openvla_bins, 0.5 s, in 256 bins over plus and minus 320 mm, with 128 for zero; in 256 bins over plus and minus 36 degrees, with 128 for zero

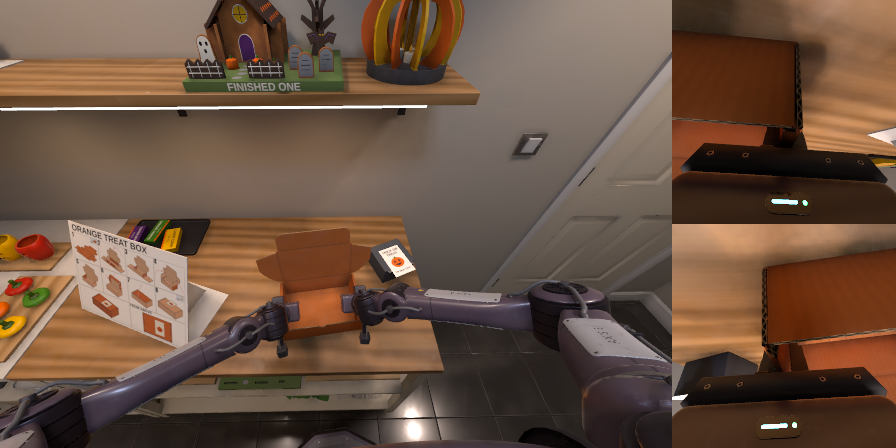R 60 239 815, -11 17 98, -99 7 -12, 14. L -165 264 796, -8 16 98, -99 10 -10, 9. Base. Head -7 46. Camera 784, 0 -70 -72

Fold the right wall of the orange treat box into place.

129 128 128 128 132 123 15 128 128 128 128 128 128 16 128 128 128 128 128
